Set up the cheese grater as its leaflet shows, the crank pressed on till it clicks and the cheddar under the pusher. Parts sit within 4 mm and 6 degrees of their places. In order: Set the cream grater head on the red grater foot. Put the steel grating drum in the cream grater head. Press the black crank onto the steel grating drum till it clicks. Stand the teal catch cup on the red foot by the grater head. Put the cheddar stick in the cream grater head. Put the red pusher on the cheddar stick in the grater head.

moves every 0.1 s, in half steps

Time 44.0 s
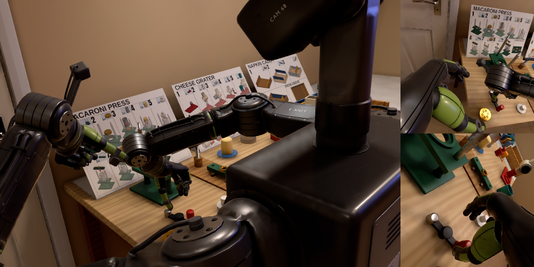C523 R468641468518598491545500589058t515510624i524583625m506583625r490540566l479539560e524579455 L441581419553570548576486436084t515503624i524404625m506403625r490460566l478461559e416591321

L506498501
R504498501
hold
L502498500
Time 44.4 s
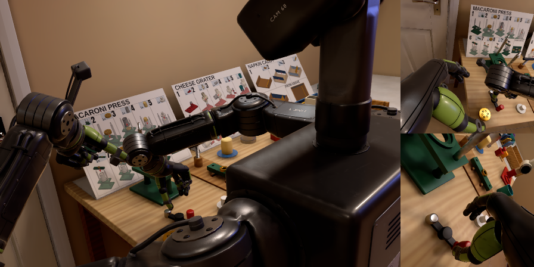C523 R468641468518598491545500589058t515510624i524583625m506583625r490540566l479539560e524579455 L441582419553570548576486436084t515503624i524404625m506403625r490460566l478461559e416591321

hold
R502508500t500506500i500495500m500495500
R498522500500502500500
R498538498i500495500m500495500
R500548498t500504500i500495500m500495500
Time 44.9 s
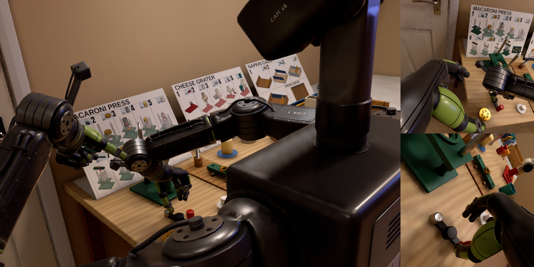C523 R468644468518598491546500589049t515515624i524579625m506579625r490540566l479539560e523582453 L441582419553570548576486436084t515503624i524404625m506403625r490460566l478461559e416591321

R504546499500500500500t500504500i500495500m500495500e493522491
R504536499t500504500i500495500m500495500
R502522500t500504500i500495500m500495500
R502510500t500504500i500495500m500495500
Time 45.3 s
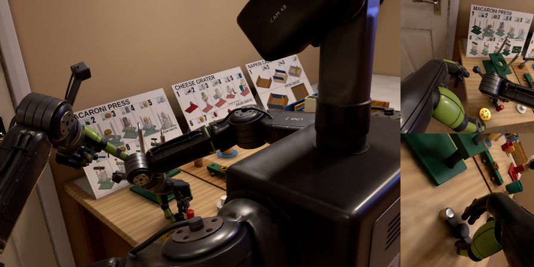C523 R468654468518598490546500589039t515519624i524573625m506573625r490540566l479539560e522586452 L441582419553570548576486436084t515503624i524404625m506403625r490460566l478461559e416591321

R502502500t500504500i500495500m500495500
Rt500504500i500495500m500495500
Rt500504500i500495500m500495500
Rt500504500i500495500m500495500
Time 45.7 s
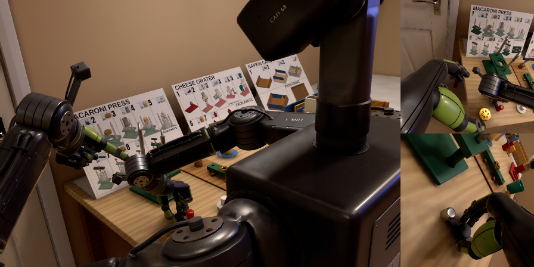C523 R468655468518598490546500589026t515525624i524566626m506566625r490540566l479539560e522586452 L441582419553570548576486436084t515503624i524404625m506403625r490460566l478461559e416591321

Rt500504500i500495500m500495500
Rt500499500i500494500m500501500
R504498499t500506499i500497499m500497499
Rt501520494i499492497m500491496r500500498l500500498
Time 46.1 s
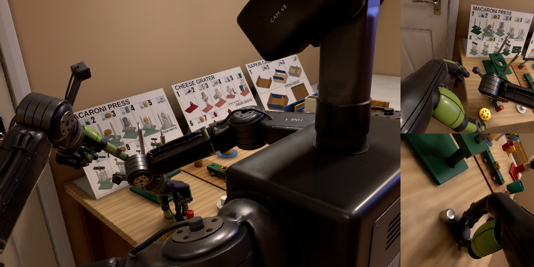C523 R468655468518598490546500589023t515524625i524561626m506564625r490540566l479539560e522586452 L441582419553570548576486436084t515503624i524404625m506403625r490460566l478461559e416591321

Rt502528491i498489496m499487495r500500497
R502490500t502525492i498489496m499488495r500500497l501500497
R502476500t502525492i498488496m499487495r500500497
R504456501495500505500r500500497l501501498
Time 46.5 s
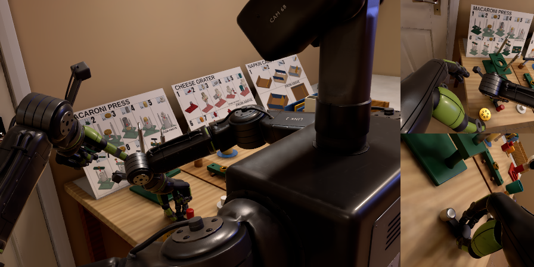C523 R468653468518598490546500589020t515527624i524562625m505563625r490540562l479539557e522585452 L441582419553570548576486436084t515503624i524404625m506403625r490460566l478461559e416591321

R507434503486500514500r500500497l500500498
R509414507483500519500t503528490i497486495m500486494r500500497l500500498
R509404509483500521500t503531488i497485494m500484493l500500498e544446534 Le500500498
R507400509484500517500t504534486i497483494m500483492r500501497l500501498e534440523
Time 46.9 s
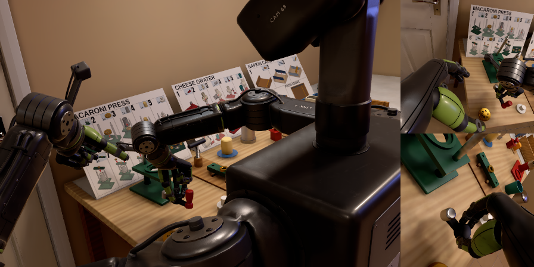C523 R468636469506598480544516588019t515528624i524561625m505563625r490540559l479540554e531576460 L441582419553570548576486436084t515503624i524404625m506403625r490460566l478461559e416591321

R505398507490500512500l500501498e524430510
R505396507495500505500i496483493l500501498e516422498
R507396507498502500500m499482491r500501499e506426489
R507398507503502495500e495430479
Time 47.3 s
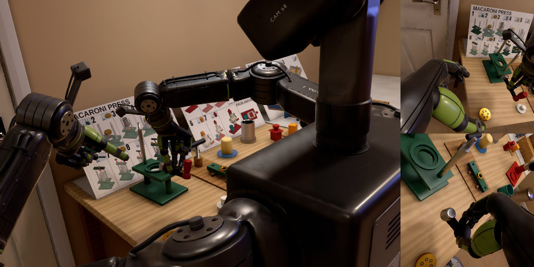C523 R469614470501597475544522587019t516528624i524561625m505563625r490541557l478541551e535560461 L441582419553570548576486436084t515503624i524404625m506403625r490460566l478461559e416591321

R505396505509500491500e480420463
R502400502512500484500m501483492r499502499l500501499e470424448
R500404500515500481500e462434439
R502422500515500481500e465456447
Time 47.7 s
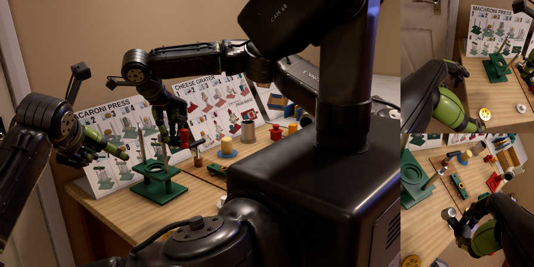C523 R470593471511598483545510589019t516528624i523561625m505562625r490543556l478542551e530544451 L441582419553570548576486436084t515503624i524404625m506403625r490460566l478461559e416591321

R502444500512500486500
R502470502507500493500
R504488501504500497500
hold
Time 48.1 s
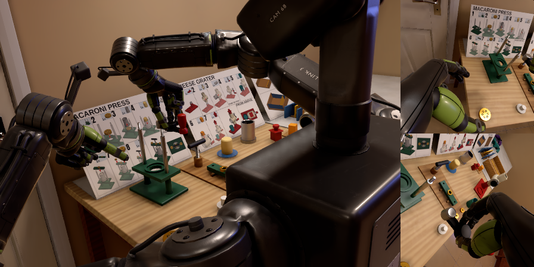C523 R470585471518598489546501589019t516528624i523561625m505562625r490543556l478542550e526541446 L441582419553570548576486436084t515503624i524404625m506403625r490460566l478461559e416591321

hold
Rt502534486
B500498499
B502493498
